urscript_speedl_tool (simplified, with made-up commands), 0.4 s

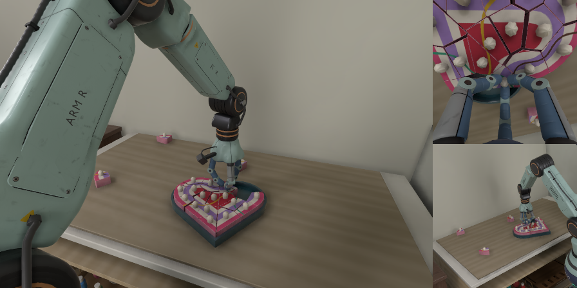R 36 397 613, 2 100 3, -21 -2 98, 12, tips 0 -15 144, 11 7 143, -12 8 144. Base. Camera 452, 1 40 92, 100 -2 0

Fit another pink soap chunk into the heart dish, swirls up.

speedl(in_tool([0.001, 0.004, -0.035, 0.00, 0.00, 0.00]), a=5)
rq_move(181)
set_thumb([0.000, -0.024, 0.006])
set_index([0.024, 0.012, 0.008])
set_middle([-0.021, 0.011, 0.006])
set_base([0.000, 0.000, 0.000])
